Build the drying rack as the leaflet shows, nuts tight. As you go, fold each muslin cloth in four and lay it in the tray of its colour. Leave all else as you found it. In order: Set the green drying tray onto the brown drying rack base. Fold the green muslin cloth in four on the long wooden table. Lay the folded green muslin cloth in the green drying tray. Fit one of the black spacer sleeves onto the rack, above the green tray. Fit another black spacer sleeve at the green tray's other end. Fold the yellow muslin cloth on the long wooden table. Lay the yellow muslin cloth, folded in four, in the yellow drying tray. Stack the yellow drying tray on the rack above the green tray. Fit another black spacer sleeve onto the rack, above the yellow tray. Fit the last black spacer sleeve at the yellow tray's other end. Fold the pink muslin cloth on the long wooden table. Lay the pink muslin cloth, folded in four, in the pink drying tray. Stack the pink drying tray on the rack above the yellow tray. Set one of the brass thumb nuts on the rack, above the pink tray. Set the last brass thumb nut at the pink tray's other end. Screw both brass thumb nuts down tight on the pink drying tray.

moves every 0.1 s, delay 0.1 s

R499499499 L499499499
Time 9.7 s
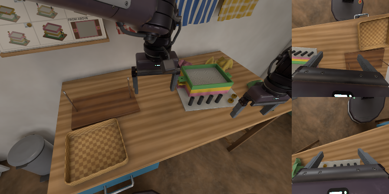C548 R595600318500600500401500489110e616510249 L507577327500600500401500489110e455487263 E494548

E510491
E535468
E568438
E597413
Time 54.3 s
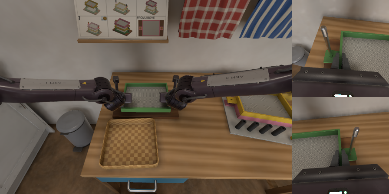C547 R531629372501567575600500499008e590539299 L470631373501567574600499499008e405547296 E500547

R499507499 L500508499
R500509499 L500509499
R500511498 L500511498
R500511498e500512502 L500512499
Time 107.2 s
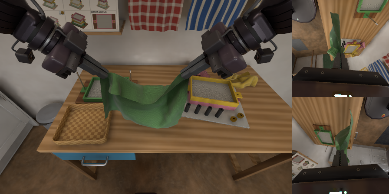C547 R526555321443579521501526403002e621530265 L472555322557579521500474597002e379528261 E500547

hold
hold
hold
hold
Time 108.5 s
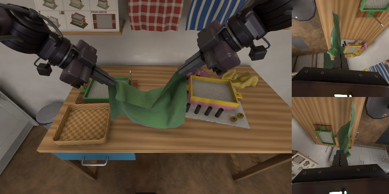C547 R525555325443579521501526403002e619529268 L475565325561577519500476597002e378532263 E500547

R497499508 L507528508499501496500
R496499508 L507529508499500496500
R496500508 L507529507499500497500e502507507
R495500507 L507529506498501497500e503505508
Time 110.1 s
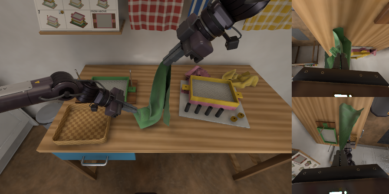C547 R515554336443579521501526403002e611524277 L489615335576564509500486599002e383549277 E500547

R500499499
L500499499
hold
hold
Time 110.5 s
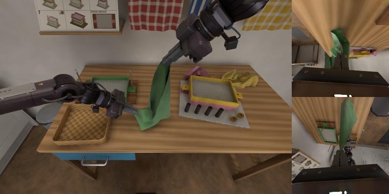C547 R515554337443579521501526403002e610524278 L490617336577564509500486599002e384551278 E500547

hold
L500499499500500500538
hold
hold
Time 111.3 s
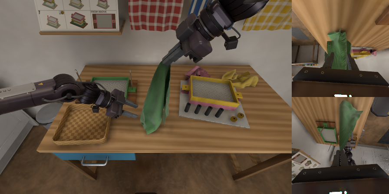C547 R515554337443579521501526403002e610524278 L490617336577564509500486599040e384551278 E500547

hold
hold
hold
L497497499
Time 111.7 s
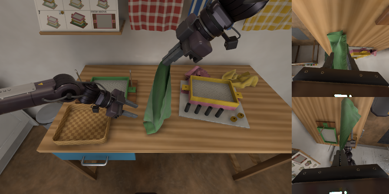C547 R515554337443579521501526403002e610524278 L490617336577564509500486599040e384551278 E500547

L493494498
L489491498
L487489498500500500503
L484488498
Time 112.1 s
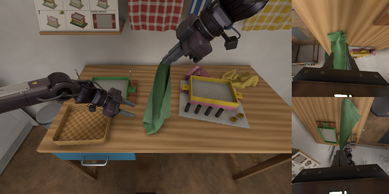C547 R515554337443579521501526403002e610524278 L487615336577564509500486599040e382550275 E500547

L483487497500500500504
L484488497
L486488498
L489491498
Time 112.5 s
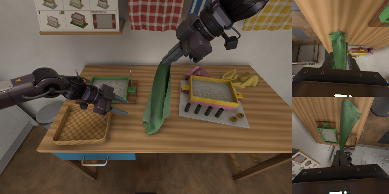C547 R515554337443579521501526403002e610524278 L479609335577564509500486599044e379549270 E500547

L492494498
L496496499
hold
hold
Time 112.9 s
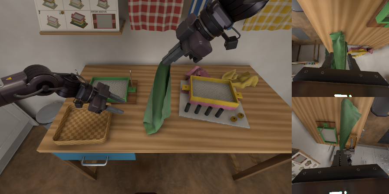C547 R515554337443579521501526403002e610524278 L476607335577564509500486599044e377548267 E500547

hold
hold
hold
hold
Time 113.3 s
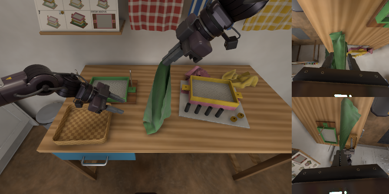C547 R515554337443579521501526403002e610524278 L476607335577564509500486599044e377548267 E500547

hold
hold
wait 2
L501501497503502502500
L503503495505503504500
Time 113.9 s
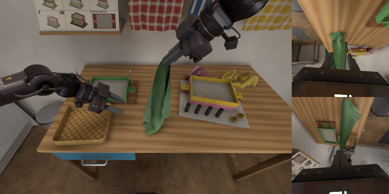C547 R515554337443579521501526403002e610524278 L476607335576564509500486599044e377548267 E500547

L504504494508504505500
L505505493510506506500
L506506492511507507500
L507507491512507508500
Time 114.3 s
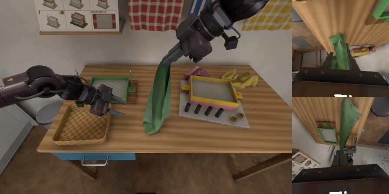C547 R515554337443579521501526403002e610524278 L478610332572569512510474596044e378547268 E500547

L506507491513507509500
L506506492513507509500e504494506
L507506492513507508500e504493506
L507507491512507508500e503496506
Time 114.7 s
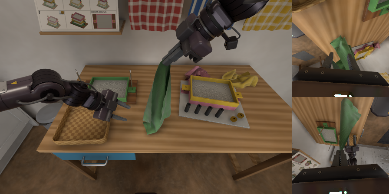C547 R515554337443579521501526403002e610524278 L481613329564575518524458587044e379546269 E500547

L506507491512508508500
L506506492513508508500
L507506492513507508500
L507506492513507509500
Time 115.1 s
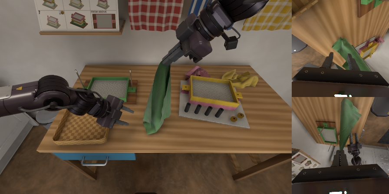C547 R515554337443579521501526403002e610524278 L483616326558578525538447576044e380545271 E500547

L506506492513507509500
L506506492513507508497
L507506492512507508497
L507506492512507508500
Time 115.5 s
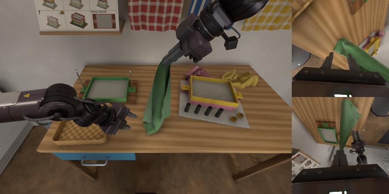C547 R515554337443579521501526403002e610524278 L486619323550579536554439558044e382544275 E500547

L507506493512508509500
L508506495511508510500
L509506496509507511500e522491524
L510506497509507512500
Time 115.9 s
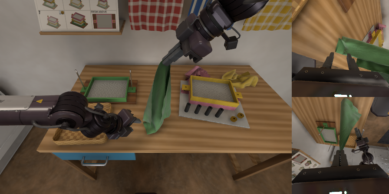C547 R515554337443579521501526403002e610524278 L490622321543579543569440540041e387544281 E500547

L510506498509508512500
L509507497509508512500
L509506498509507512500
L509506498509507512500
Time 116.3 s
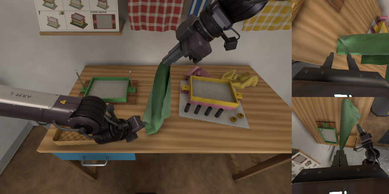C547 R515555337443579521501526403002e610524278 L494625320534580550583450523041e398541291 E500547

L509506498509508512500
L509507497509508512500
L509506497509507512500e540496516
L509506498509507512497e542496514
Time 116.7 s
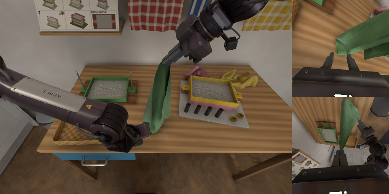C547 R515555337443579521501526403002e610524278 L498629319526578557593464507041e414539300 E500547

L509505498509508512500
L509505497509508512500
L508505497508507511500
L508504498507506510500
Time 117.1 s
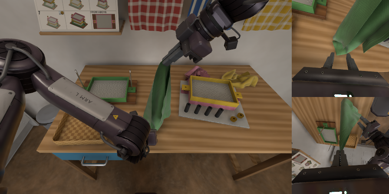C547 R515555337443579521501526403002e610524278 L502631319520574564598481492038e432538306 E500547

L506503498506505508500e530498501
L504502498505504505500e524495499
hold
L499500499501500501500
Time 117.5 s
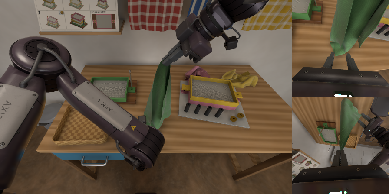C547 R515554337442579521501526403002e610524278 L505632319517570569598493484038e446538307 E500547

hold
hold
L500499498
hold
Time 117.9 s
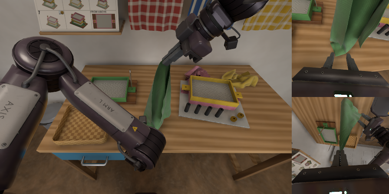C547 R515554337443579521501526403002e610524278 L504632319516570569598493484038e447538307 E500547

hold
hold
L499501502
L499502505500500500497
L499504508
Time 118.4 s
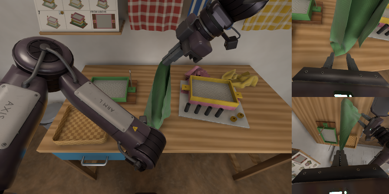C547 R515554337442579521501526403002e610524278 L505632319516570569598493484038e447538307 E500547

L499505511
L499506513
L499507514500500500496
L499506513
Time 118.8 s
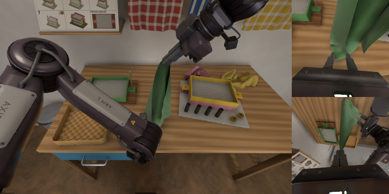C547 R515554337443579521501526403002e610524278 L505635324516570569598493484035e444539307 E500547

L499505512
L500504509
L499503506
L499501502
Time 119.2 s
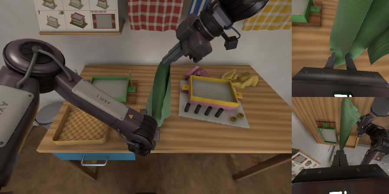C547 R515554337443579521501526403002e610524278 L505638330516570569599493484031e441539307 E500547

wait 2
L499499499
hold
L499500499500500500469
hold
